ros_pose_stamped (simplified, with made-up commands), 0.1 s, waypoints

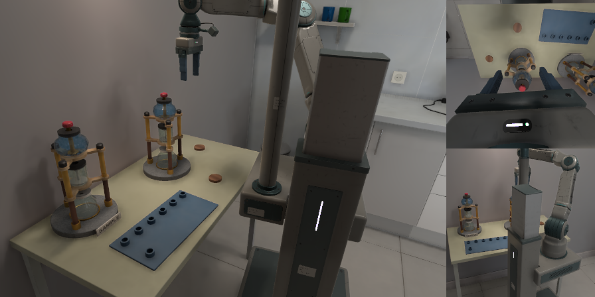R 107 476 401, 0 0 -100, -100 6 0, 80. Base. Camera -848 70 622, 86 25 -44, 30 -95 4
pose: {position: {x: 0.1066, y: 0.4756, z: 0.4010}, orientation: {x: 0.684, y: -0.729, z: -0.001, w: 0.001}}
gripper: {position: 0.0804}
base: {forward: 0.0000, left: 0.0000, turn_left: 0.000}

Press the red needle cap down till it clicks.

finished: true
